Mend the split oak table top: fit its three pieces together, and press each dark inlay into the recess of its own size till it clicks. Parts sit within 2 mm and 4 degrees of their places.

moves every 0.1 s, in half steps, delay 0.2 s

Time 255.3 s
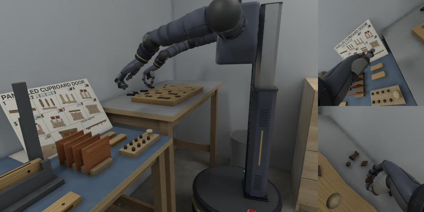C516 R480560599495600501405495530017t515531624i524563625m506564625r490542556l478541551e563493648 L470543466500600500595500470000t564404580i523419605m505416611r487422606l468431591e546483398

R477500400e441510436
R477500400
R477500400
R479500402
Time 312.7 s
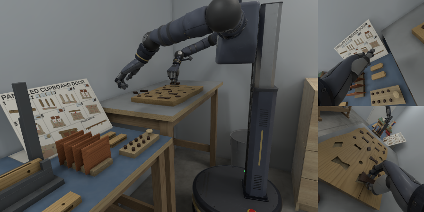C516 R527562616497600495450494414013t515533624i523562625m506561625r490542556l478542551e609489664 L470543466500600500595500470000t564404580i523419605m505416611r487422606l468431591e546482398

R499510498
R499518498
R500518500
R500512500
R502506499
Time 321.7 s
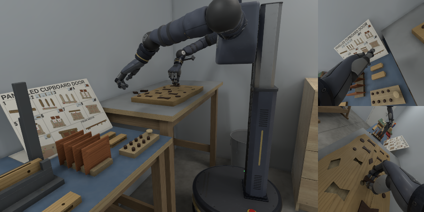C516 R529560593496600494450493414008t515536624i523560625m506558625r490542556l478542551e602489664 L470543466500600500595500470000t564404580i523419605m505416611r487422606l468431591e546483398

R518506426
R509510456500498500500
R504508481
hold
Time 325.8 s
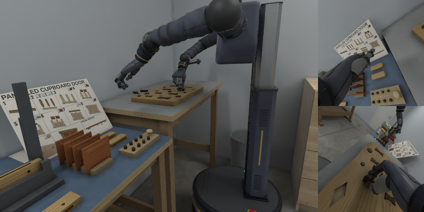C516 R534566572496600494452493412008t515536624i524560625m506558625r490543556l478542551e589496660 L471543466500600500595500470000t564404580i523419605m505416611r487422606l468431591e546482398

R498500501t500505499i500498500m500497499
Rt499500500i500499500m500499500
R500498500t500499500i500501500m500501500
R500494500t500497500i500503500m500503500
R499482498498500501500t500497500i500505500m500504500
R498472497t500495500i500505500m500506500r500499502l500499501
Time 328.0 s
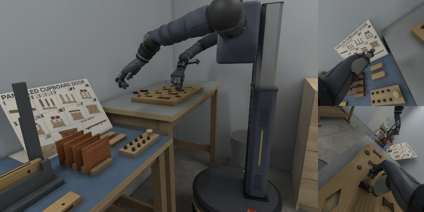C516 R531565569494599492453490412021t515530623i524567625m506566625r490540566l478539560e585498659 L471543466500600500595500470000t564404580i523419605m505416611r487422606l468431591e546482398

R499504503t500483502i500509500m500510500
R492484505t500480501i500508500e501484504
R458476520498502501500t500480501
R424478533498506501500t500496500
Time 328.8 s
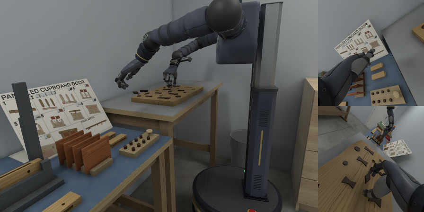C516 R517560575495600492450490414048t515512625i524576625m506576625r490540566l478539560e580494658 L471543466500600500595500470000t564404580i523419605m505416611r487422606l468431591e546483398

R408500541502506499500e456502476
R406498543503506501500e456506474
R405500541503508501500e453510469
R405500541503508501500e454510466
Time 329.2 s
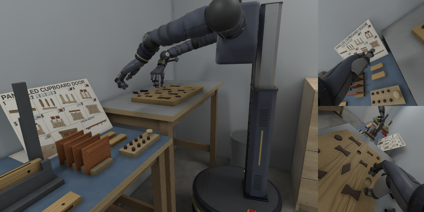C516 R496560584496600493446492416043t515517624i524576625m506576625r490540566l478539560e571495653 L471543466500600500595500470000t564404580i523419605m505416611r487422606l468431591e546482398

R406500540503506501500e449512459
R406502540502506499500e443514449
R406506543502508499500e439512440
R409510540503508501500e438510431
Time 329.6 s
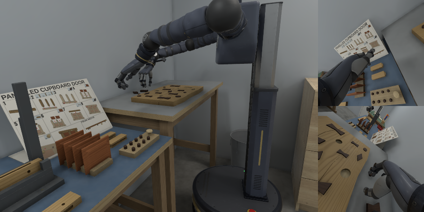C516 R475560593496600495442494419043t515517624i524576625m506576625r490540566l478539560e560497645 L470543466500600500595500470000t564404580i523419605m505416611r487422606l468431591e546482398

R438518529
R469524515
R488516508
R498504504
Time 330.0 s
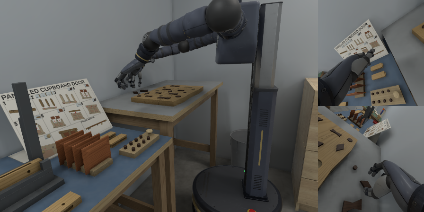C516 R457563600497600495439494421043t515518624i524576625m506576625r490540566l478539560e547500631 L470543466500600500595500470000t564404580i523419605m505416611r487422606l468431591e546482398

hold
hold
R500518500500502500500t500503500i500496500m500496500
R500534500500504500500t500511500i500488500m500488500
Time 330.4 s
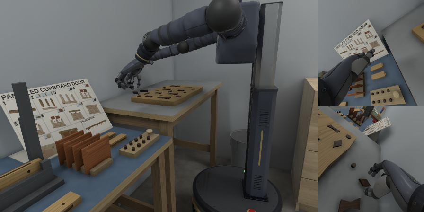C516 R455565602497600496438495421043t515518624i524576625m506576625r490540566l478539560e546501629 L471543466500600500595500470000t564404580i523419605m505416611r487422606l468431591e546482398

R500536500t500511500
R499528503t500509500i500495500m500494500
R500516500t500503500i500498500m500498500
Rt500499500m500498500
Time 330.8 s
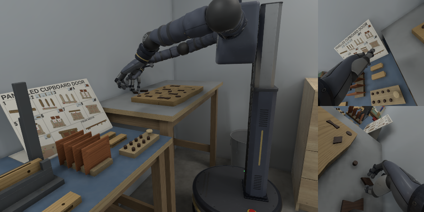C516 R455570602497600496437495422025t515526624i524566625m506566626r490540566l478539560e546504627 L470543466500600500595500470000t564404580i523419605m505416611r487422606l468431591e546482398

R500500500t500504498i499496499m500496498r500500499l500500499
Rt501510497i499494498m500494497r500500497l501500497
Rt501512497
Rm500495498r500500497l501501497
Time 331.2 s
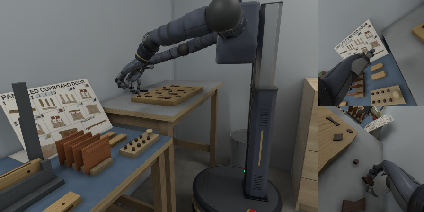C516 R455572602497600496437495422021t515527624i524564625m506564625r490540565l478539559e546505626 L471543466500600500595500470000t564404580i523419605m505416611r487422606l468431591e546482398

Ri499495499r500500497l501501497
hold
R500496500r500500497l500500498
R500478500
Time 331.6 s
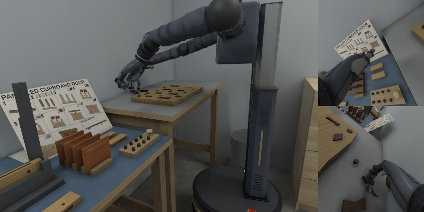C516 R455572602497600496437495422020t515528624i524563625m506563625r490540561l479540555e546505626 L470543466500600500595500470000t564404580i523419605m505416611r487422606l468431591e546482398

R506458498500498500500r500501497l500500498
R534448494500484500500
R566452488500468500500e535472556
R586466482500458500500r500501499l500501499
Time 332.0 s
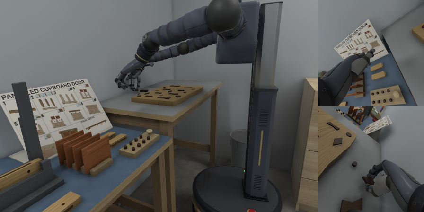C516 R457566601497600496439495421020t515528624i523563625m506563625r490541558l479540553e547503629 L470543466500600500595500470000t564404580i523419605m505416611r487422606l468431591e546482398

R596486478499454498500
R600496477499452498500
R600500477499450498500r499501499l500501499e536498534
R600502477499450498500
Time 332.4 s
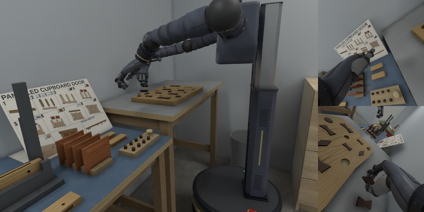C516 R476560597498600495466495406020t515528624i523563625m506563625r490542557l478541552e555500640 L471543466500600500595500470000t564404580i523419605m505416611r487422606l468431591e546482398

R600500477499450498500
R602502476499450498500
R600502477499450498500e526496519
R599502476501450497500
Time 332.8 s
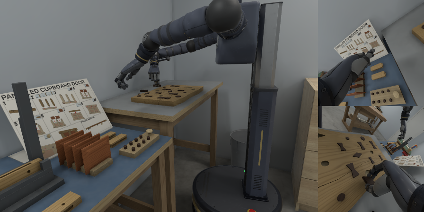C516 R497560592499600495503495400020t515528624i523563625m506563625r490542556l478542551e564500647 L471543466500600500595500470000t564404580i523419605m505416611r487422606l468431591e546483398

R599500476502450499500
R602502476499450498500
R600500477499450498500e517498511
R599500476499450498500e513498508
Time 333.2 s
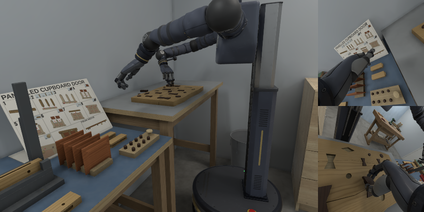C516 R519560587501600496540496408020t515528624i523563625m506563625r490542556l478542551e570499651 L470543466500600500595500470000t564404580i523419605m505416611r487422606l468431591e546482398

R599500476499450498500e508500504
R600502477501450497500e507504503
R594504479502454499500e502506499
R570508483500466500500e499504498
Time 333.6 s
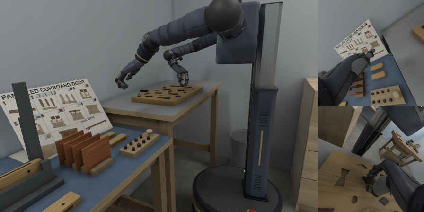C516 R541560582503600497571496429020t515528624i523563625m506563625r490542556l478542551e573499653 L470543466500600500595500470000t564404580i523419605m505416611r487422606l468431591e546483398

R541510490499480498500
R517506496499490498500
hold
hold
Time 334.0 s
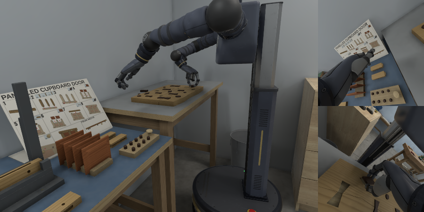C516 R555562579504600498585495447020t515528624i523563625m506563625r490542556l478542551e573500653 L471543466500600500595500470000t564404580i523419605m505416611r487422606l468431591e546482398

hold
R501510497500502500500
R501520497
R500520500500502500500t500511497m500496499r500501499
R501512502
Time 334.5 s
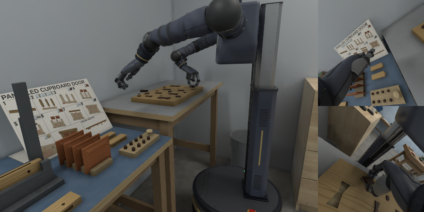C516 R555563579504600497585495447020t515528624i523563625m506563625r490542556l478542551e573501653 L471543466500600500595500470000t564404580i523419605m505416611r487422606l468431591e546482398

R501506502
R500504500
R500504500
hold
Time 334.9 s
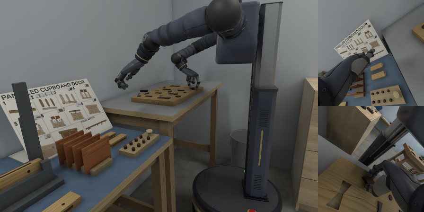C516 R555566579504600497584495447020t515529624i523563625m507564625r490543556l478542551e573502652 L471543466500600500595500470000t564404580i523419605m505416611r487422606l468431591e546482398

hold
R500502500t500505499i500497499m500497499
R500500500t500499500i500499500m500499500
Rt500498500i500501500m500501500
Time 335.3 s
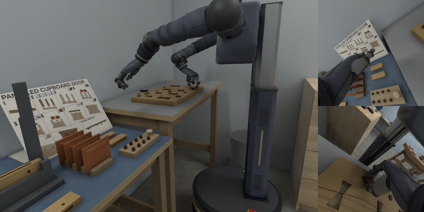C516 R555566579504600498584496446020t515529624i524564625m507564625r490543556l478542551e573502652 L471543466500600500595500470000t564404580i523419605m505416611r487422606l468431591e546482398

R500496500t500497500i500503500m500503500
R503482498499500498500t500497500i500504500m500504500
R505472497498500497500t500495500i500506500m500507500r500499502l500499501
R503480498t500497501i500505500m500505500r500498506l501497503
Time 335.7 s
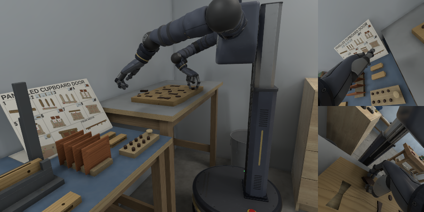C516 R555565579504600497584495447025t515526624i524566625m507566625r490543556l478542551e573502652 L470543466500600500595500470000t564404580i523419605m505416611r487422606l468431591e546482398

R502492499r500499504l500499504
Rt500499500r500497504l500499503
Rr500498504l501500505
R503500498
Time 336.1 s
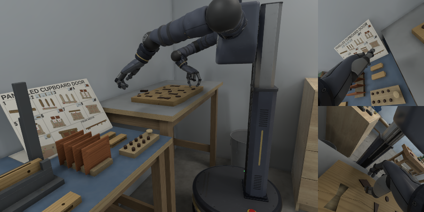C516 R556561578505600497584494447034t514522625i524571625m507572626r490541560l478540554e573501653 L471543466500600500595500470000t564404580i523419605m505416611r487422606l468431591e546482398

R517500486498500497500l501500504
R530502476496500493500t501500500r500501502
R522512483497500495500
R508524495
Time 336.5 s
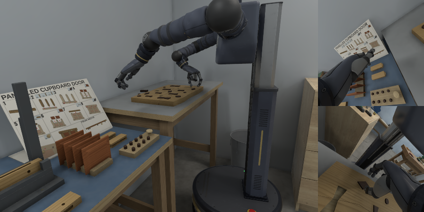C516 R558561576507600495584492447035t514522624i524572625m507572626r490539564l479539559e574501653 L470543466500600500595500470000t564404580i523419605m505416611r487422606l468431591e546482398

R500528500
R498526501r500500501
R501526502
Rt499498502
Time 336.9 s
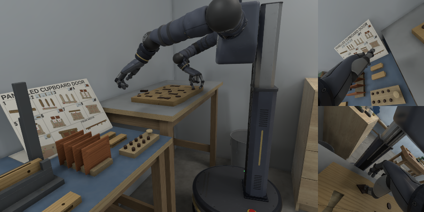C516 R560564575508600495584491447034t516523623i524572625m507572626r490540566l479539560e573504652 L471543466500600500595500470000t564404580i523419605m505416611r487422606l468431591e546482398

Rt498497502
hold
R504520502t498490502i500505500m500505500
R503502505t498485502i500508500m500508500
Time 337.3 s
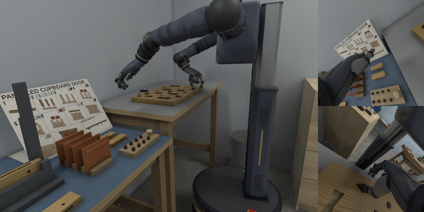C516 R559565575506600496584493447032t516524623i524572625m507572626r490540566l479539560e573504652 L471543466500600500595500470000t564404580i523419605m505416611r487422606l468431591e546482398

R502482513497504495500t498483502e512486511
R500476550498516497500t499484501e548466533
R504482586500526500500t501498500
R505490602501530502500t501505499
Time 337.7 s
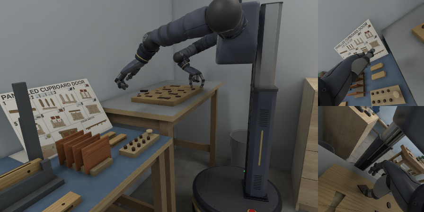C516 R560562577508600495583491444054t514510625i524579625m507579626r490540566l479539560e575503653 L470543466500600500595500470000t564404580i523419605m505416611r487422606l468431591e546483398

R506496604502532503500t501506499
R503500603502532503500
R502502602504532502500
R503506603504532502500
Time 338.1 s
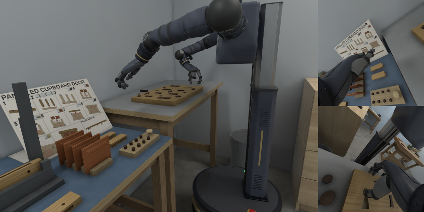C516 R561560599504600494567493426052t515513624i524579625m507580626r490540566l479539560e596495662 L471543466500600500595500470000t564404580i523419605m505416611r487422606l468431591e546482398

R504510598504530502500
R503516567503520501500
R501522535502510499500
R499516513
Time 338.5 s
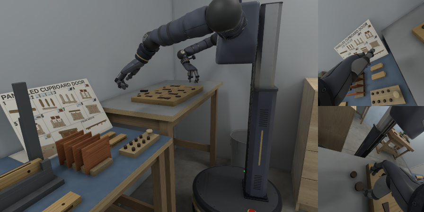C516 R561562621502600496549495413051t515513624i524579625m507580626r490540566l479539560e614489664 L471543466500600500595500470000t564404580i523419605m505416611r487422606l468431591e546482398

hold
hold
hold
R500518500t500504500i500496500m500495500
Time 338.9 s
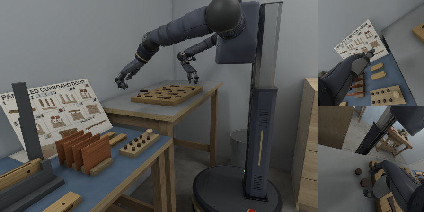C516 R561565624502600496546495412051t515513624i524579625m507580626r490540566l479539560e615489664 L470543466500600500595500470000t564404580i523419605m505416611r487422606l468431591e546482398

R500534500t500512500i500488500m500488500
R500534500i500488500m500487500
R500528500t500511500i500494500m500494500
R502516499t500503500i500495500m500495500
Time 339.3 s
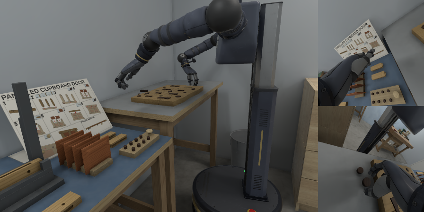C516 R561569624502600496547495412036t515520624i524572626m507572626r490540566l479539560e614490664 L471543466500600500595500470000t564404580i523419605m505416611r487422606l468431591e546482398

Rt500498500i500499500m500498500
Rt501503499i499496499m499496498r500500499l500500499
Rt501510498i499496499m499495498r500500497l500500497
Rt501513497i499495499m500495498
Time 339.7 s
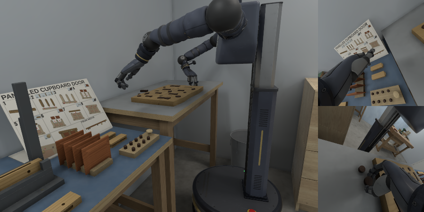C516 R562572623502600496547495412028t515523625i524567626m507566626r490540566l479539560e613492664 L471543466500600500595500470000t564404580i523419605m505416611r487422606l468431591e546482398

Rr500500497l501500497
Rt501513497i499493498m500493498r500500497
Rr500500497l501501498
R500496500t500512497r500500497l500500498
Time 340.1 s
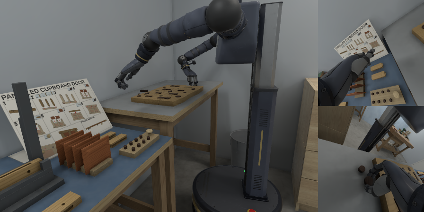C516 R562572624502600496547495412025t515526624i524566626m506566625r490540563l479539556e613492664 L471543466500600500595500470000t564404580i523419605m505416611r487422606l468431591e546482398

R500478500r500500497l500500498
R496458498500502500500
R476448485500506500500m500494498r500501498l500501498e492482503
R450450468500512500500e468490502
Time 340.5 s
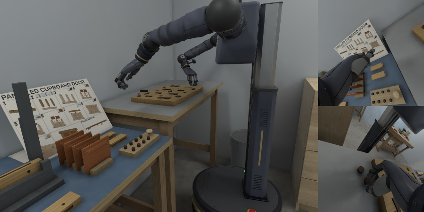C516 R561569623502600496546496412025t515526624i523566625m506565625r490540559l479540554e614491664 L470543466500600500595500470000t564404580i523419605m505416611r487422606l468431591e546482398

R428468456500516500500e447506499
R417488449500518500500r500501499l500501499
R412496446500518500500
R413498444500520500500
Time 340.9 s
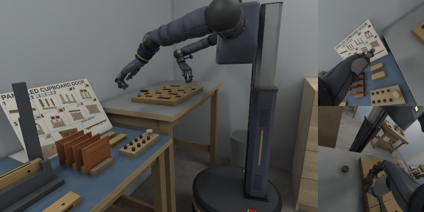C516 R549560616502600496538496407025t515526624i523566625m506565625r490541558l479541552e608490664 L471543466500600500595500470000t564404580i523419605m505416611r487422606l468431591e546483398

R414500446500520500500r499501499
R414500446501520502500
R414500446499520503500
R414500446499520503500e428508471
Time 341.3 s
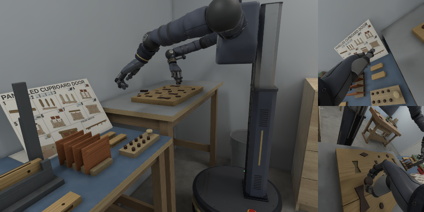C516 R530560604502600496524496403025t515526624i523566625m506565625r490542557l478542551e591494661 L471543466500600500595500470000t564404580i523419605m505416611r487422606l468431591e546483398

R414502446500520500500
R414500446500520500500
R414500446499520503500
R418502448499518503500
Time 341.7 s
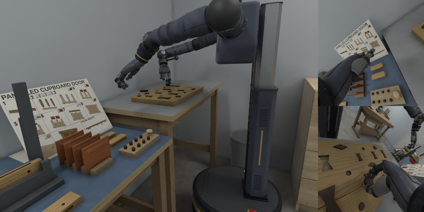C516 R511560592502600496508496400025t515526624i523566625m506565625r490542556l478542551e574497654 L471543466500600500595500470000t564404580i523419605m505416611r487422606l468431591e546482398

R440506463501512502500e454502466
R465510480501508502500
R486508493
hold
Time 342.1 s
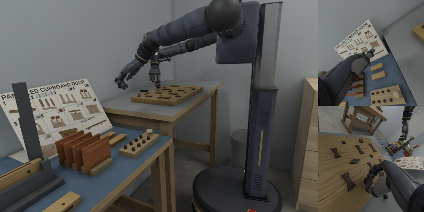C516 R495561582500600496497496400025t515526624i523566625m506565625r490542556l478542551e561499645 L470543466500600500595500470000t564404580i523419605m505416611r487422606l468431591e546482398

hold
R500500500
hold
R499510498
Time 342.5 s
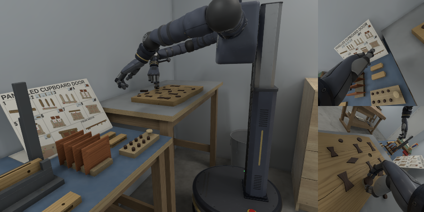C516 R494562582500600496496496400025t515526624i523566625m506565625r490542556l478542551e560499644 L471543466500600500595500470000t564404580i523419605m505416611r487422606l468431591e546482398

R499518498
R500518500
R498512501
R500506500
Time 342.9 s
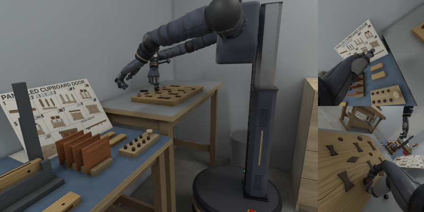C516 R494564581500600496496496400025t515526624i523566625m506565625r490542556l478542551e560500644 L471543466500600500595500470000t564404580i523419605m505416611r487422606l468431591e546482398

R500504500
R500504500
R500506500
hold
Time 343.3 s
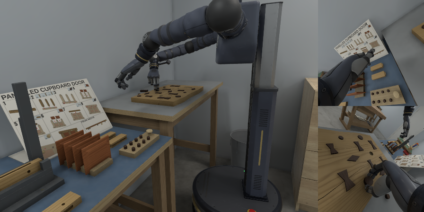C516 R494566581500600496496496400025t515526624i524566625m506565625r490542556l478542551e559501643 L471543466500600500595500470000t564404580i523419605m505416611r487422606l468431591e546482398

hold
R500502500t499509498i500496499m500496499r500501499
R500498500t499507498i500497499m500497499
Rt499505499i500498500r500501500
Rt500504499m500498499r500500502l500499501
Rt500503500r500499503l501499502
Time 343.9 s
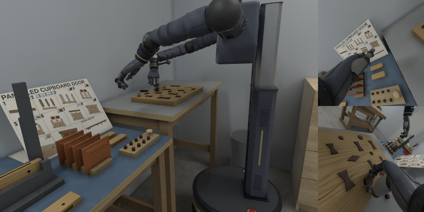C516 R494565581500600496496496400025t514525624i524566625m506566625r490542556l478542551e559501643 L470543466500600500595500470000t564404580i523419605m505416611r487422606l468431591e546482398

Ri500498500m500498500r500499503l501499503
Rt500502500i500499500m500499500l500500502
Rt500501500r500500499l500500499
Rt500500499i500501500m500501500
